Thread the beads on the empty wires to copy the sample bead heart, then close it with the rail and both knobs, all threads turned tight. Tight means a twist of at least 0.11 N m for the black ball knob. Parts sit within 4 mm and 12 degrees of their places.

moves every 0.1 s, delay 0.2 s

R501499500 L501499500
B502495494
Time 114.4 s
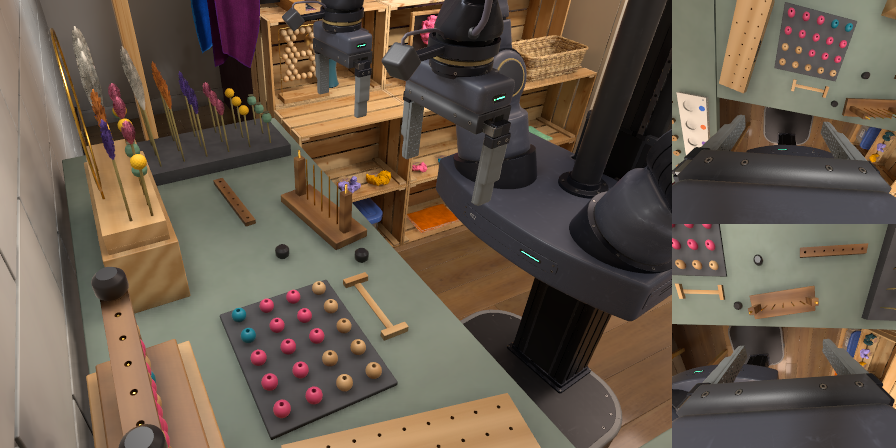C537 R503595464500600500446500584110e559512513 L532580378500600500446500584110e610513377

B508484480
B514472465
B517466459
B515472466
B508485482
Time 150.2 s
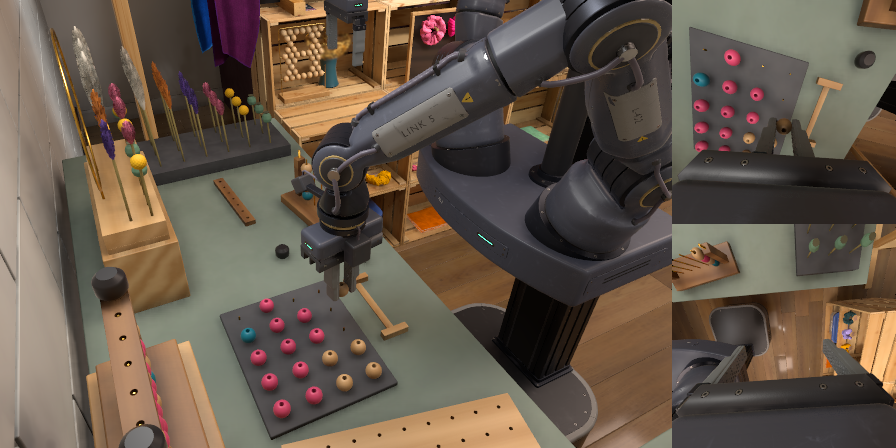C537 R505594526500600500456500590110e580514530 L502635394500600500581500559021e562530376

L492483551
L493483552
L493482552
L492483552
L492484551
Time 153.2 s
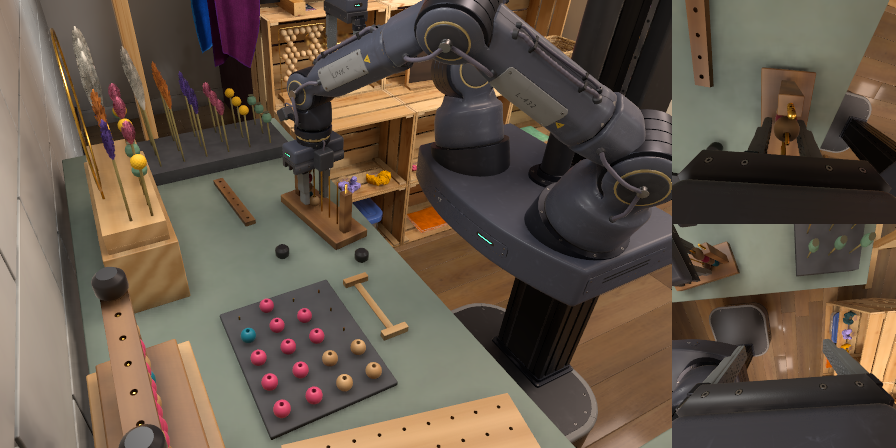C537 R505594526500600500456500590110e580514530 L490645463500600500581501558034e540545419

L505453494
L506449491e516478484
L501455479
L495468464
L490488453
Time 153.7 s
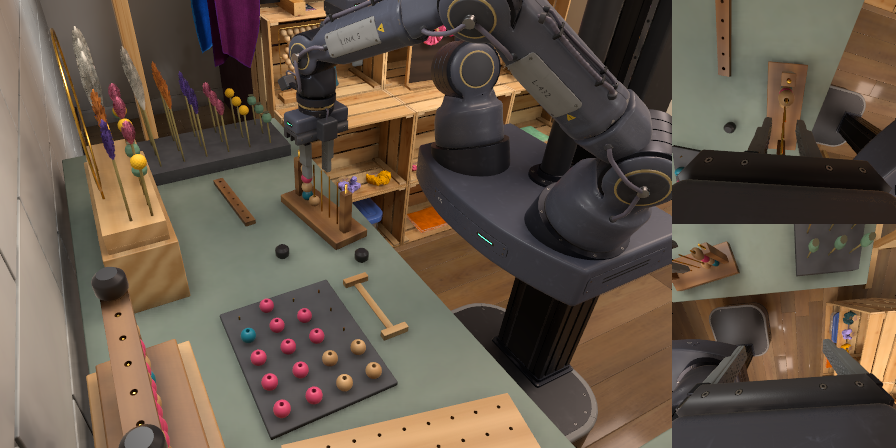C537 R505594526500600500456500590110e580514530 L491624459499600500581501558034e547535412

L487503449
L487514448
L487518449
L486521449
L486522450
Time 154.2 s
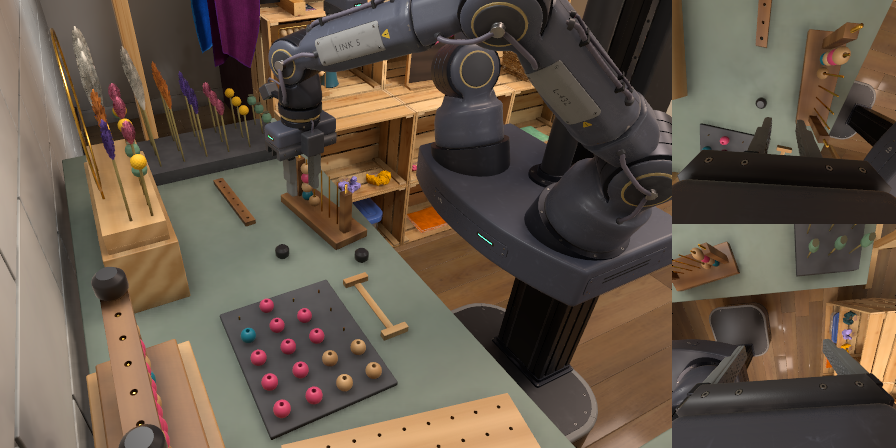C537 R505595526500600500456500590110e580514530 L485626433500600500581500558034e547536398

L487522449
L487522449
L487521451
L487521451
L489517458500500500500
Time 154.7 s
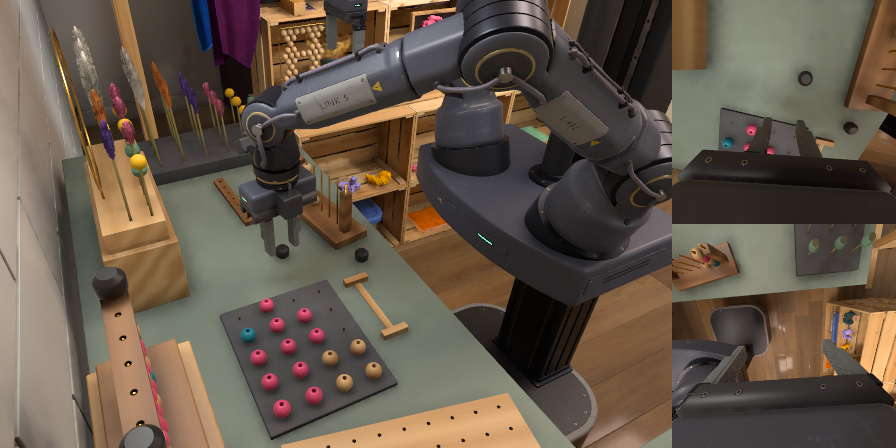C537 R505594526500600500456500590110e580514530 L477638407500600500581500558034e544544386

L492513468
L496507482
hold
hold
hold
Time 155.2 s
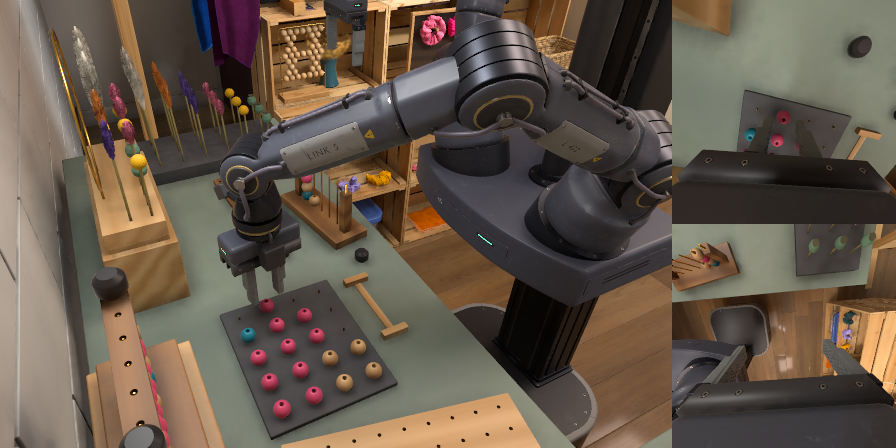C537 R505594526500600500456500590110e581514530 L473644393500600500581500558034e542550380

L501507500
L501514500
L501518500
L501516500
L501510500
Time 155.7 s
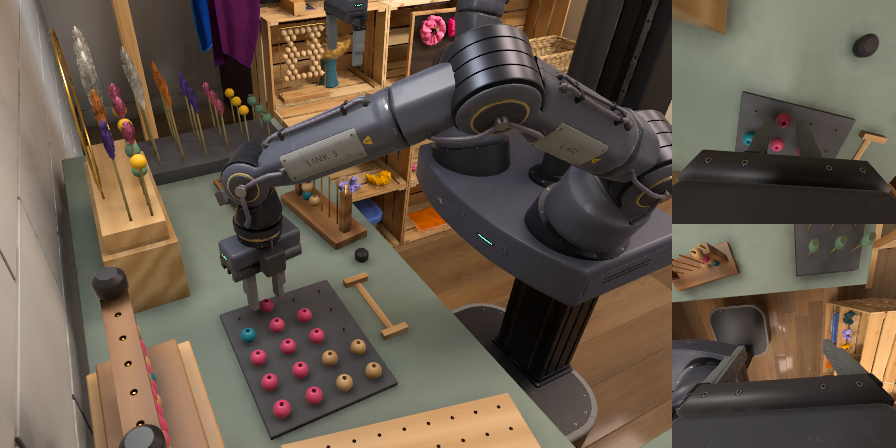C537 R505594526500600500456500590110e581514530 L473649393500600500581500558034e541553380

hold
hold
L501498500500500500485
hold
L500499500
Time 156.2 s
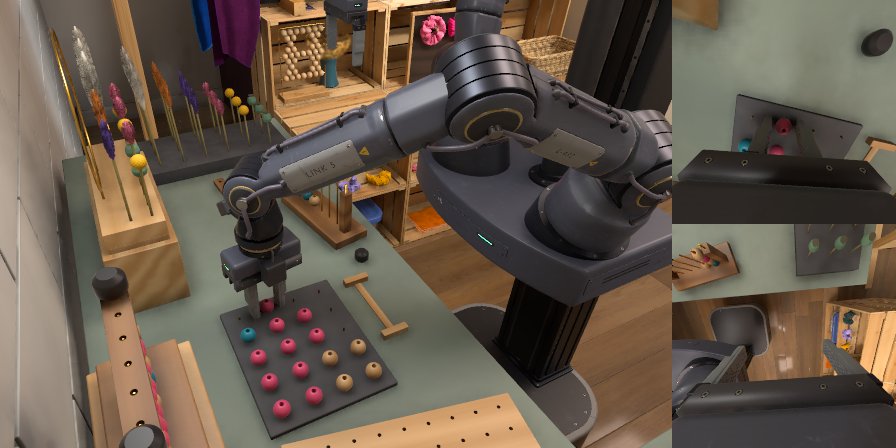C537 R505594526500600500456500590110e581514530 L473651393500600500581500558034e540554380

hold
hold
hold
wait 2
L501484500500500500493
L502469502
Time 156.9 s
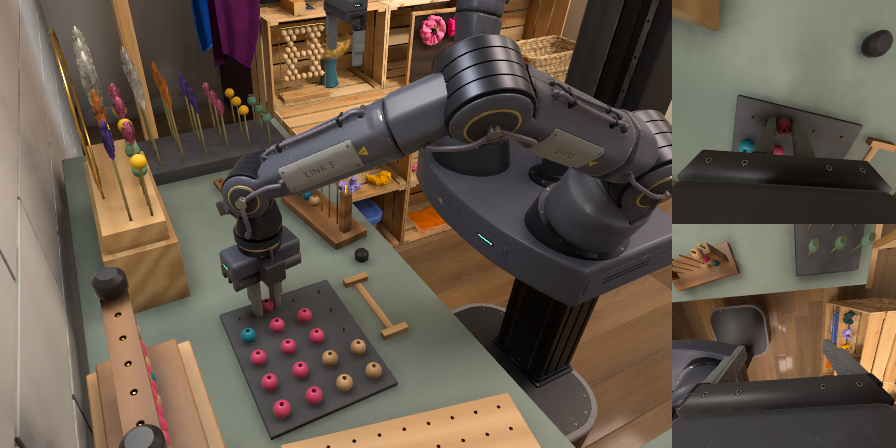C537 R505594526500600500456500590110e581514530 L473651393500600500581500558022e540554380

L505462517
L510466533
L512472546500500500500
L513478550
L514482551
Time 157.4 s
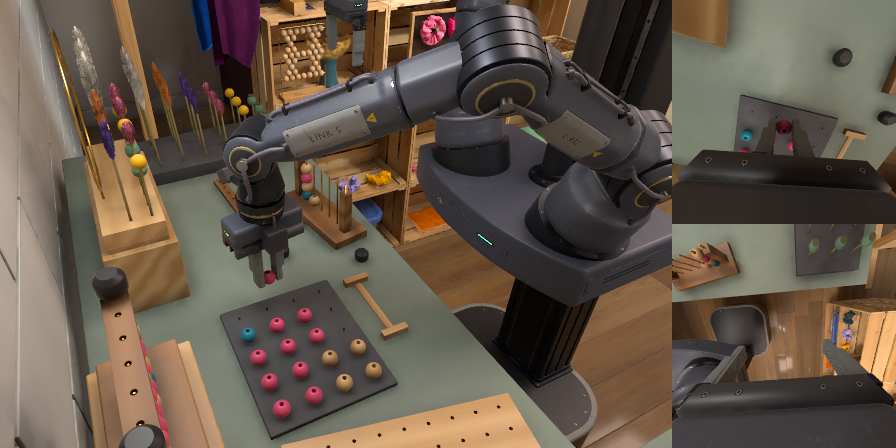C537 R505594526500600500456500590110e581514530 L475637402500600500581500558021e544544385

L514482552
L514482551
L513482551
L514483551
L514484553
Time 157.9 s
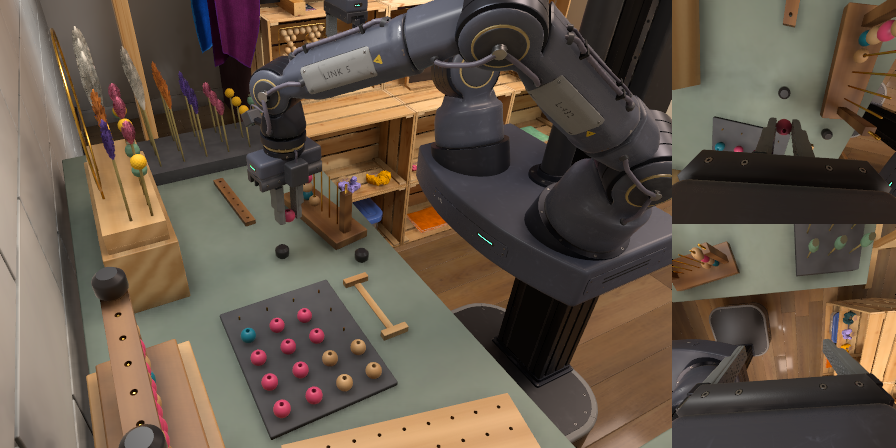C537 R505594526500600500456500590110e580514530 L482627429500600500581500559021e546537398

L514487552
L514490553
L512495545
L510498535501500501500
L506499518
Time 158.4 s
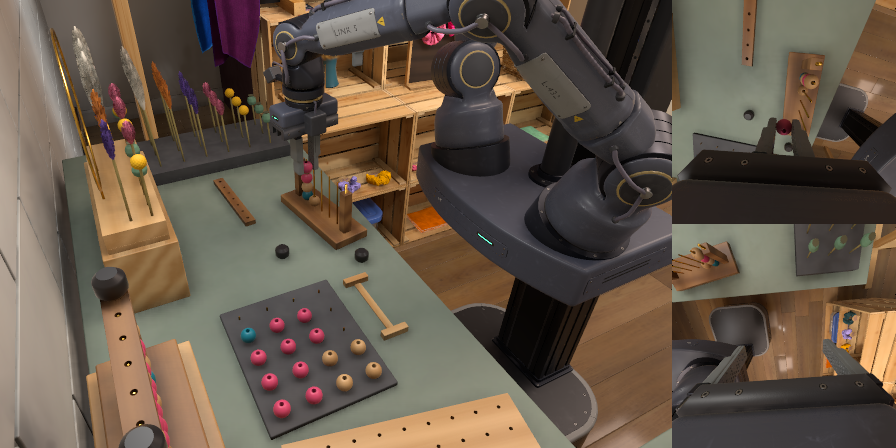C537 R505594526500600500456500590110e580514530 L488621457500600500581500559021e547535413

L503500506
hold
hold
L501505499
L501512500
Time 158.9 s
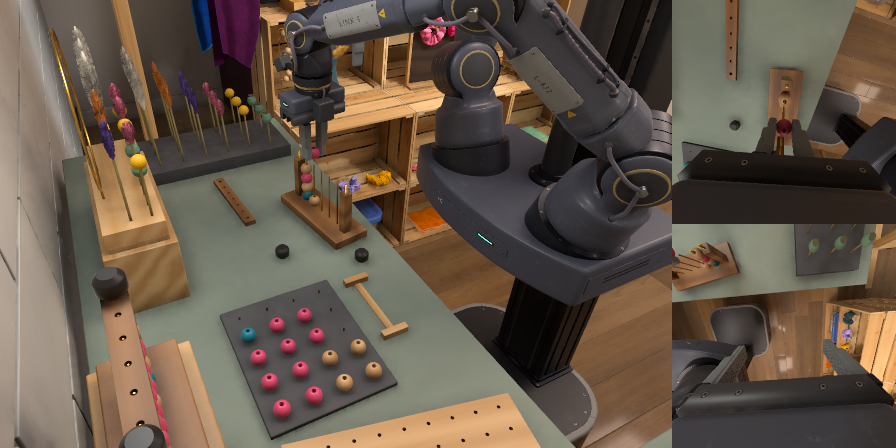C537 R505594526500600500456500590110e580514530 L490621464500600501581500559021e547536416

L501518500
L501521499
L501529499e489513501
L501536499
L501534500
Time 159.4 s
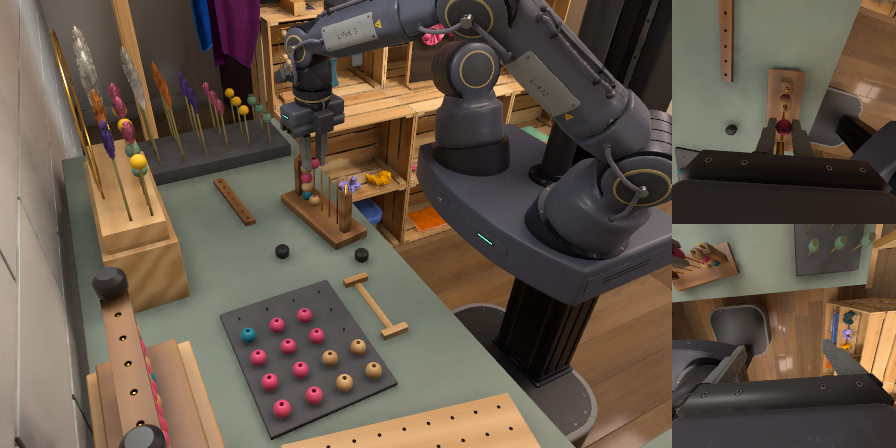C537 R505594526500600500456500590110e580514530 L490629464500600500581500559021e544539416

L501526500500500500513
L502514500
hold
L501499499
hold
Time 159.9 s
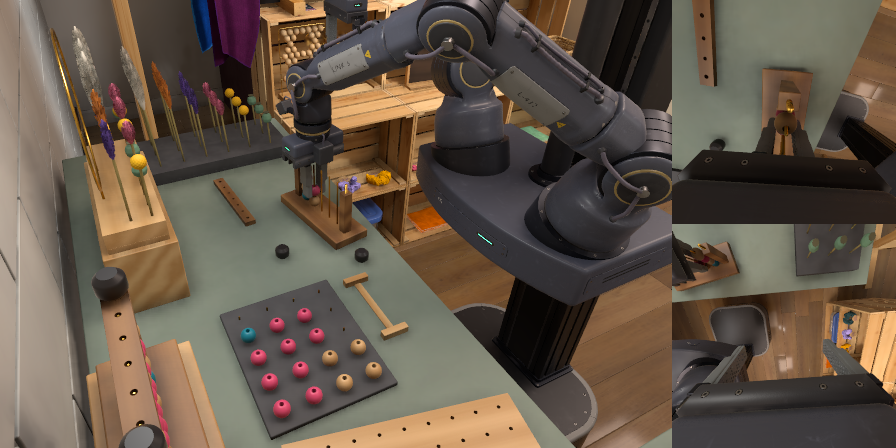C537 R505595526500600500456500590110e580514530 L490643464500600500581500559033e540544418

hold
hold
L503484497
L505469494
L507454491
L507452487
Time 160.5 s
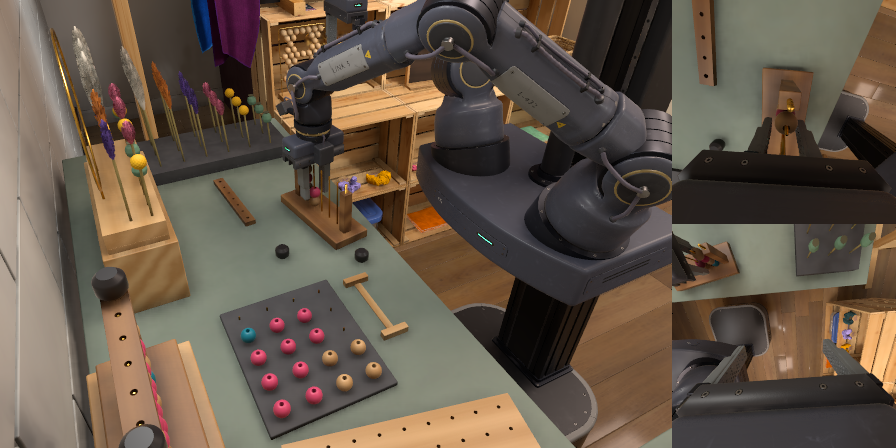C537 R505595526500600500456500590110e580514530 L490639463500600500581500559034e542541416

L505460472
L502477457
L499493447
L498504444
L498513445
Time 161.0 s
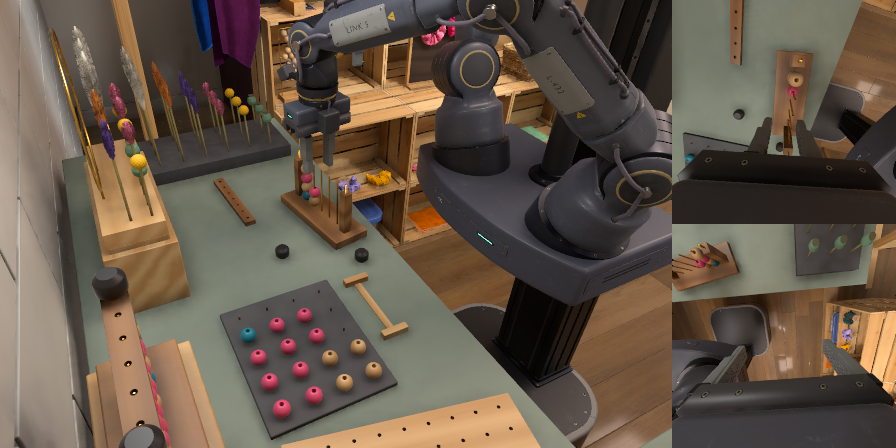C537 R505594526500600500456500590110e580514530 L492621449500600501581500559034e551531403

L498518447
L498521447
L498521448
L498523447
L498522449
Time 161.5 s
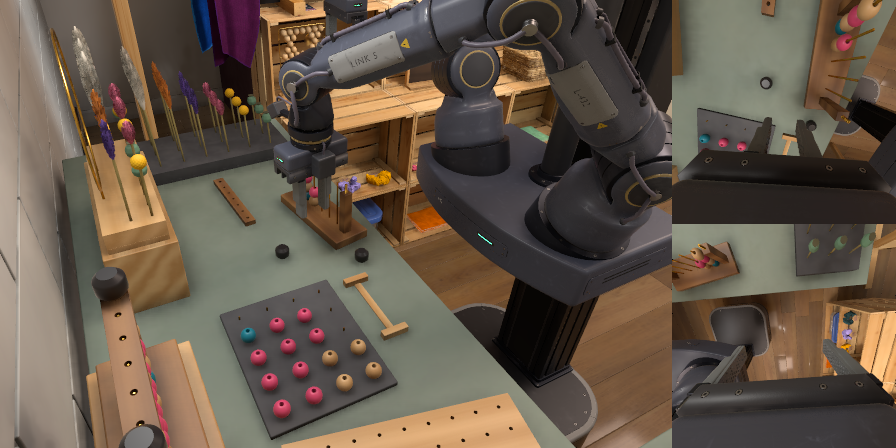C537 R505595526500600500456500590110e580514530 L490629421500600501581500559034e552533389

L498522449
L497521450
L498519456
L499515466
L500508481
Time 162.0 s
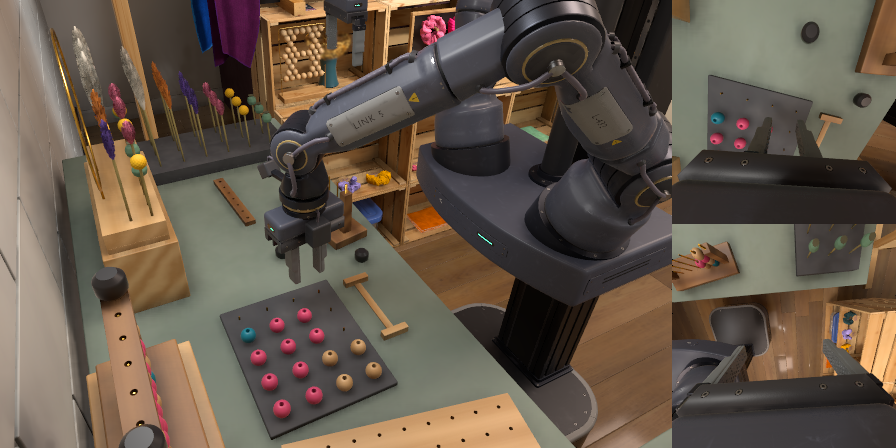C537 R505594526500600500456500590110e580514530 L489641395500600501581500559034e552539376

hold
hold
hold
L501499500
L501500500
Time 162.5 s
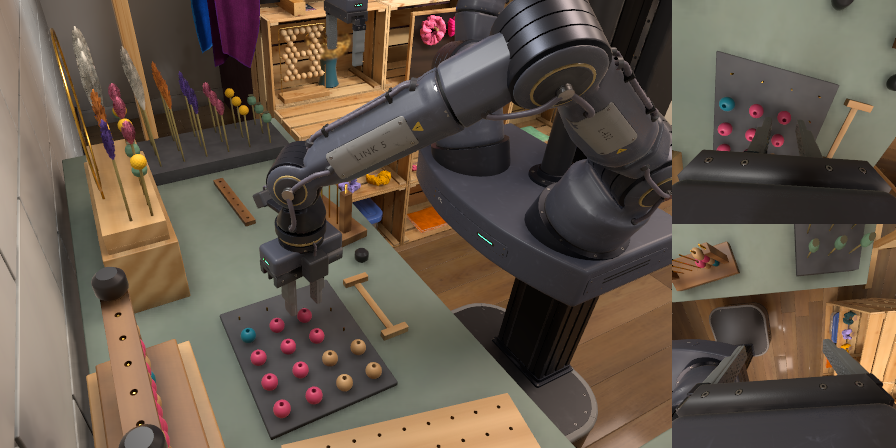C537 R505594526500600500456500590110e580514530 L488644388500600500581500559034e552541374

L501507500
L501514500
L501517500
L501516500
L501510500
hold
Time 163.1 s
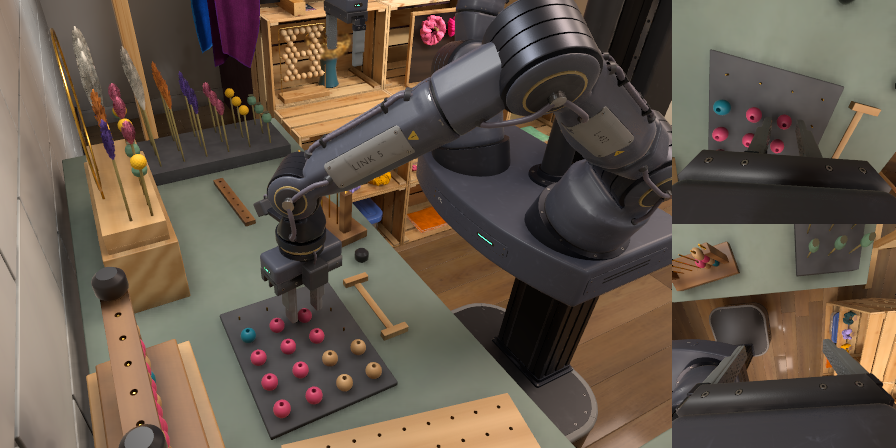C537 R505594526500600500456500590110e580514530 L488650388500600500581500559034e549544374

hold
L501499500500500500485
hold
hold
hold
hold
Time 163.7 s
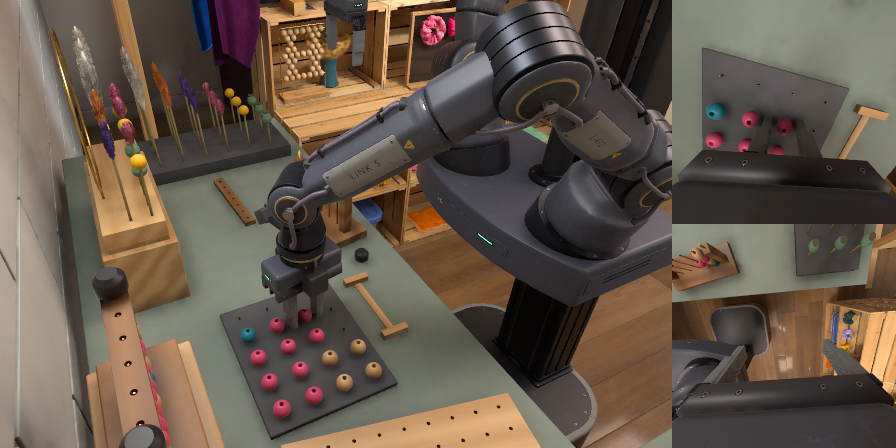C537 R505594526500600500456500590110e580514530 L488651388500600500581500559027e549545374

hold
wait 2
L501483500500500500493
L501468503
L501461519
L502466537
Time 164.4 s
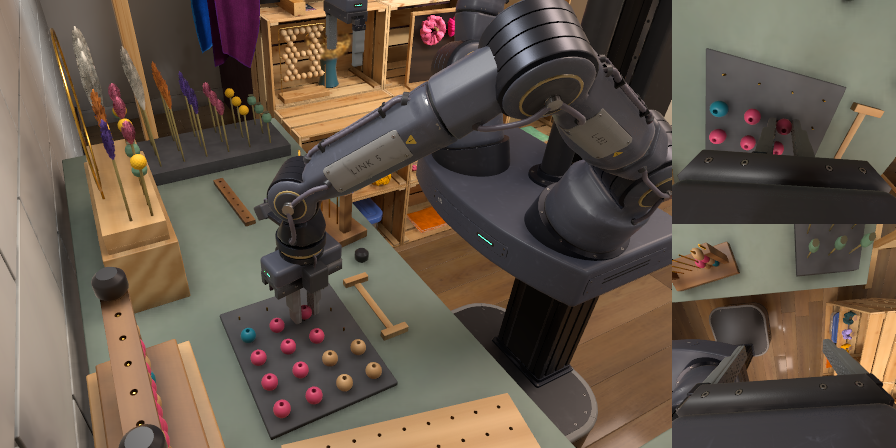C537 R505594526500600500456500590110e580514530 L488645388500600500581500559022e551541375

L502472549e501487521
L502478553e498491523
L502481555500500500500e496493526
L502482555e495493528
L503482556e495495528
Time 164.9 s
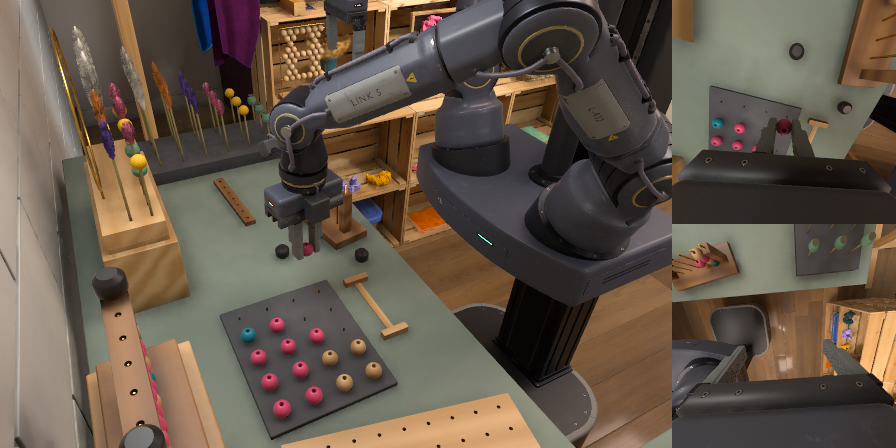C537 R505595526500600500456500590110e580514530 L489631412500600500581500559021e552535386

L502481556
L502483556
L502484557
L503488557
L503493555
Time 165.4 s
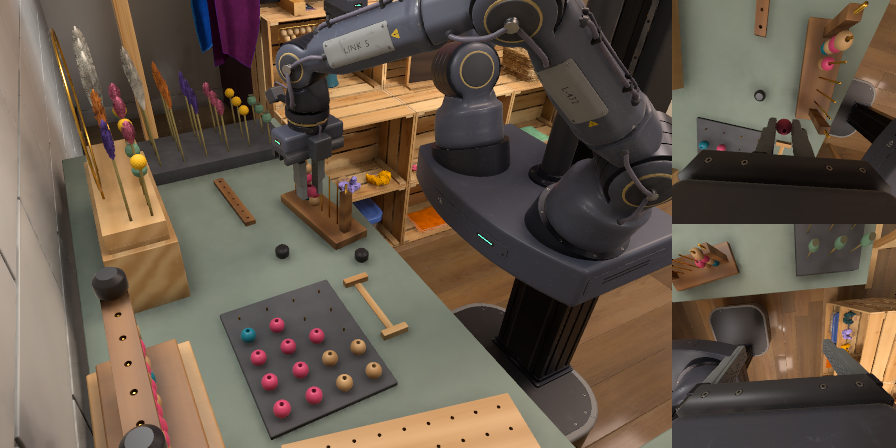C537 R505594526500600500456500590110e580514530 L489623442500600500581500559021e549533402

L502497547
L502499537
L502499520
hold
hold
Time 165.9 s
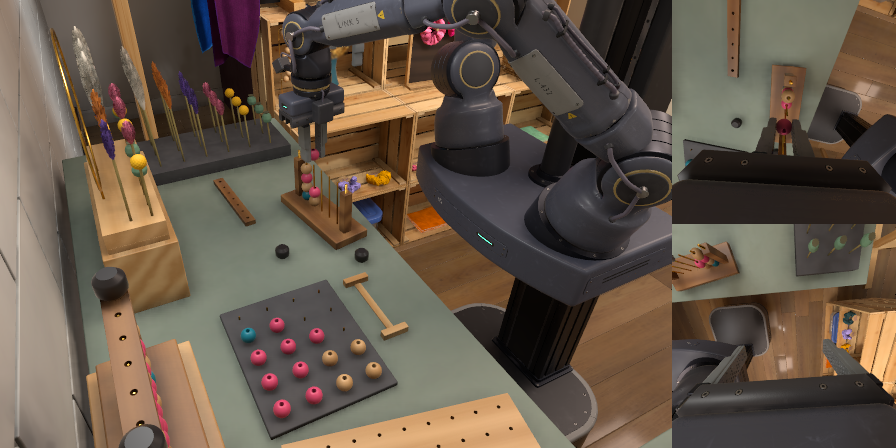C537 R505595526500600500456500590110e580514530 L490621464500600500581500559021e546536415

hold
L501506500
L501514500
L501523499
L501528499
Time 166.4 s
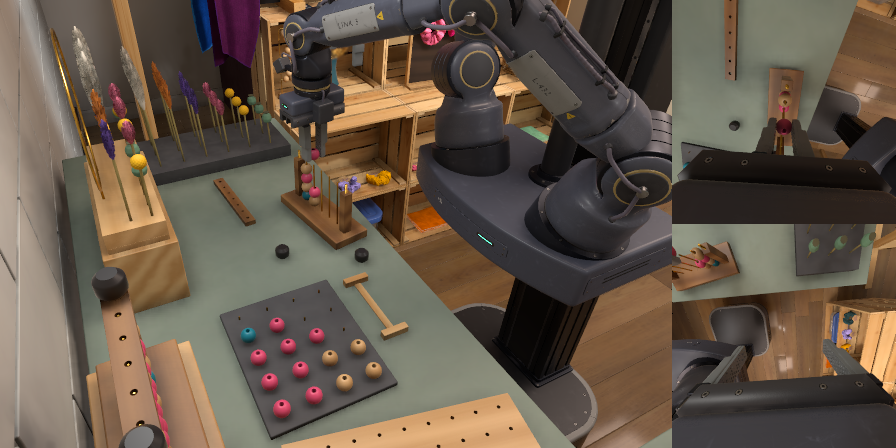C537 R505594526500600500456500590110e580514530 L490624464500600500581500559021e545537416

L501531499
L501528500500500500513
L501517500
L501506499
L501499499500500501500
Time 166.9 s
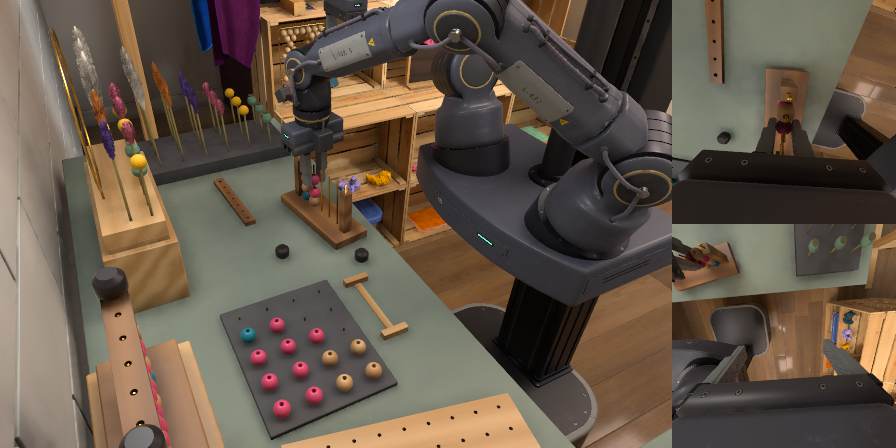C537 R505595526500600500456500590110e580514530 L490637464501600500581500559024e541542417

hold
hold
hold
L503484496
L505469492
